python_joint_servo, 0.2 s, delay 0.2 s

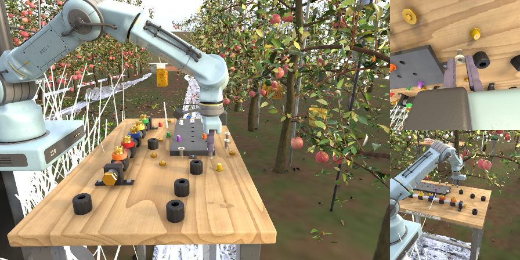R joints 26 59 26 68 -46 69 -16, 690 -150 908, 0 -1 -100, 0 -100 1, 18. Torso joints 546. Camera 638 -800 1155, 1 95 -30, 100 -1 0
arm.servo_j([0.457, 1.024, 0.461, 1.195, -0.802, 1.203, -0.274])
arm.gripper.move(0.018)
torso.move(0.546)

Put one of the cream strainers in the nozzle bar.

arm.servo_j([0.620, 0.777, 0.490, 1.617, -0.731, 1.010, -0.214])
arm.gripper.move(0.008)
